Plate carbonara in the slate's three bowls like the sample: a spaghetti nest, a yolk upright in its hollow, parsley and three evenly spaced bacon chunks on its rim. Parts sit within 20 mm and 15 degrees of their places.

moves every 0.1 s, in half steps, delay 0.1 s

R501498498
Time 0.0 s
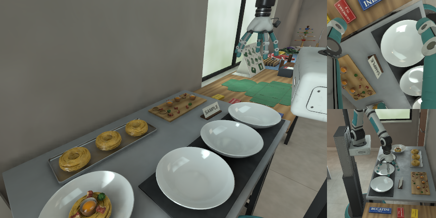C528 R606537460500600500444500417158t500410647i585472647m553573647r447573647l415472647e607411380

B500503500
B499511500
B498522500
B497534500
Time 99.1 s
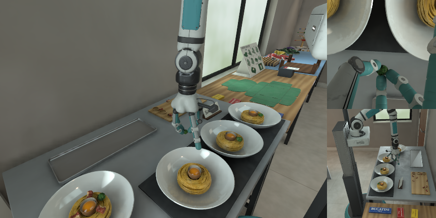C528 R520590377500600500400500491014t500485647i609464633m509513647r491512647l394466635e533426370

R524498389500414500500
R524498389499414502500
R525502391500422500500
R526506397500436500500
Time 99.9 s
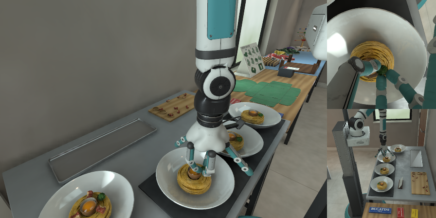C528 R527593337500600501445501417014t500485647i609464633m509513647r491512647l394466635e529429337

hold
R502498501
hold
R500500500
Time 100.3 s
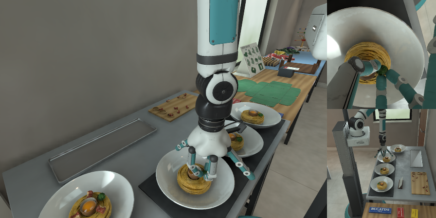C528 R528593337500600500445500417014t500485647i609464633m509513647r491512647l394466635e529429337

R499504502
R501510503
R503518502t500503498i499500500m500498499
R503520502
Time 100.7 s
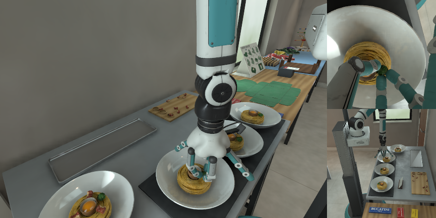C528 R527595337500600500445500417014t500485647i609464633m509513647r491512647l394466635e528431337

R504516501
R503508499i498501502m499499499
R503504499
R502500501
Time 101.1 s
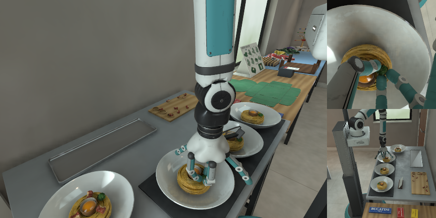C528 R527598337500600500445500417014t500485647i608465633m510512647r491512647l394466635e527434337

R502498501
hold
Rt500501500m499499500r500499500
Rt500499500m500499500r501500500
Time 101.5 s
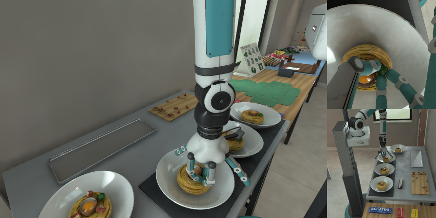C528 R527599337500600500445500417015t500485646i606466635m510513647r491512647l394466635e527434337

Ri501500500m500501500r500501500
Rm501501500r499501500
Rt500499500m501502500
Rr499501500
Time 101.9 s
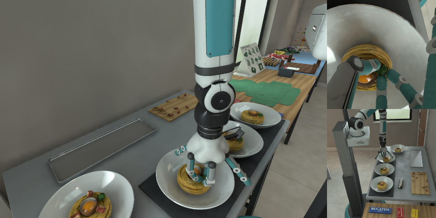C528 R527598337500600500445500417017t500484647i606466635m510513647r491513647l394466635e527434337

Rt500497500i502499498m502502500r498502500
Rr498502500
Ri504499497m501501500r498503500l497499498
Ri503499498m500501500l495499496
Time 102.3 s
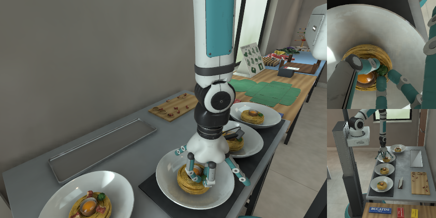C528 R527598337500600500445500417022t500481647i605466636m512515647r489515647l394465635e527434337

R503486499i504499497l495498495
R503464499i504499496
R502456518i505498495l497499497
R501466549500504500500
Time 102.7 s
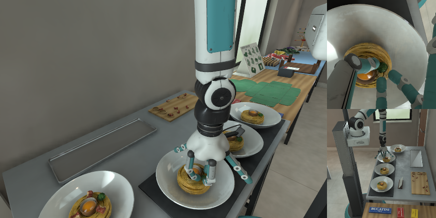C528 R527595337500600500445500417024t500481647i608465633m512516647r488516647l391464633e528431337

R497482580500514500500i506498494
R495490600500526500500
R494494609500534500500i504499496l496499496
R494498612500538500500
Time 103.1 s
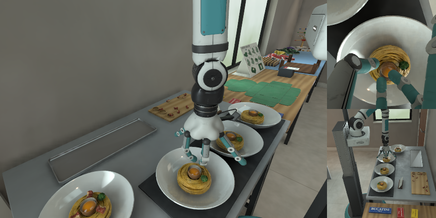C528 R526590355500600500434500425024t500481647i609465632m512516647r488517647l390464632e531426357

R494500612500542500500i504499496
R494500609500544500500i504499496
R494498609500542500500
R494498612499542502500
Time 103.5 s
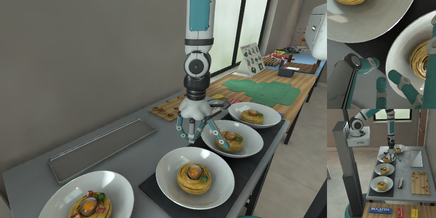C528 R524590378501600500414500448024t500481647i609465633m512516647r488517647l390464632e535427377

R495498615501542503500
R496498613502542501500
R494500612501542498500
R494500612500542500500
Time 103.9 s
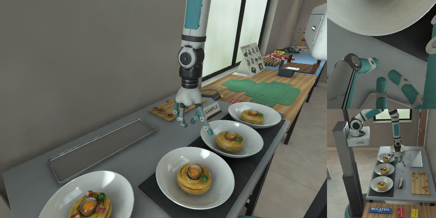C528 R523590399500600499404500473024t500481647i609465633m512516647r488517647l390464632e541428389

R494498612502542501500
R494498612502542501500
R494500612501542498500
R494500612501542498500
